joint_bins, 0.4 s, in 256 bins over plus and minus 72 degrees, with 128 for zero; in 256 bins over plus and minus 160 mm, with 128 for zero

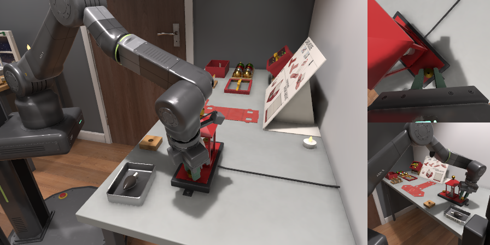R joints 39 64 45 18 75 -68, 587 -417 44, 14 27 -95, 43 -88 -19, 25. Torso joints 430. Base. Camera 520 -906 451, 9 88 -47, 99 -12 -4

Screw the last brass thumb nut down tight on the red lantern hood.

128 128 128 128 128 218 43 128 128 128 128
